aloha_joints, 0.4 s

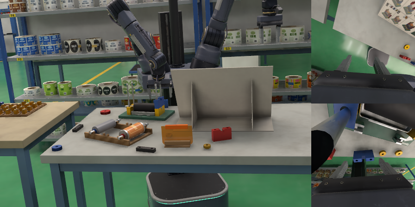R joints 14 45 17 120 -33 50 46, 283 -161 75, -45 8 -89, -19 -98 0, 96. L joints -8 13 -26 90 -14 73 -13, 426 374 323, 0 0 -100, 0 -100 0, 70. Torso joints 595. Base. Camera 2252 -457 565, -96 13 -26, 15 98 -8
[-0.143, 0.224, -0.454, 1.574, -0.251, 1.270, -0.233, 0.64, 0.236, 0.791, 0.291, 2.096, -0.571, 0.864, 0.800, 0.87, 0.595, 0.000, 0.000, 0.000]

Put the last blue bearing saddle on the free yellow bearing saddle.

[-0.142, 0.224, -0.454, 1.574, -0.251, 1.270, -0.234, 0.64, 0.224, 0.871, 0.226, 2.137, -0.641, 0.735, 0.842, 0.78, 0.595, 0.000, 0.000, 0.000]
